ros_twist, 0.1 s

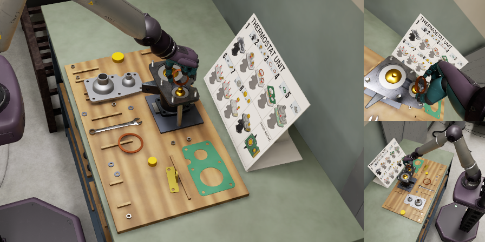R 615 -8 1026, 0 0 -100, 100 0 0, 32, tips 15 12 124, 15 73 125, 6 44 67, -10 41 59, -22 41 54. Base. Camera 175 -1045 2104, 26 61 -75, 94 -35 5

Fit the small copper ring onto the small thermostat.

twist: {linear: {x: -0.001, y: -0.003, z: -0.045}, angular: {x: 0.00, y: 0.00, z: 0.00}}
gripper: {position: 0.017}
thumb: {thumb_x: 0.000, thumb_y: 0.000, thumb_z: 0.000}
index: {index_x: 0.000, index_y: 0.000, index_z: 0.000}
middle: {middle_x: 0.000, middle_y: 0.000, middle_z: 0.000}
ring: {ring_x: 0.000, ring_y: 0.000, ring_z: 0.000}
little: {little_x: 0.000, little_y: 0.000, little_z: 0.000}
cmd_vel: {linear: {x: 0.000, y: 0.000}, angular: {z: 0.00}}
